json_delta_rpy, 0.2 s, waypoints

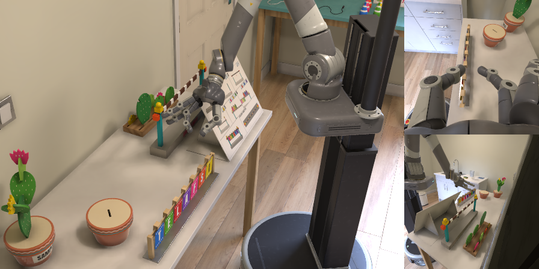R 515 90 1048, 41 70 -59, 86 -51 0, 26, tips 0 -26 176, 30 122 159, 0 24 178, -30 123 159. Base. Camera 663 1531 2001, -9 -82 -56, -99 11 1

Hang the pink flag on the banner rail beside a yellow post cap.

{"arm": {"position": {"x": 8.5, "y": 49.0, "z": -32.8}, "rotation": {"roll": -0.1, "pitch": -0.3, "yaw": -0.2}, "thumb": {"thumb_x": 0.0, "thumb_y": -0.2, "thumb_z": 0.1}, "index": {"index_x": 0.0, "index_y": 4.0, "index_z": -4.0}, "middle": {"middle_x": 0.0, "middle_y": -0.3, "middle_z": -0.5}, "ring": {"ring_x": 0.0, "ring_y": 2.6, "ring_z": -2.5}}}
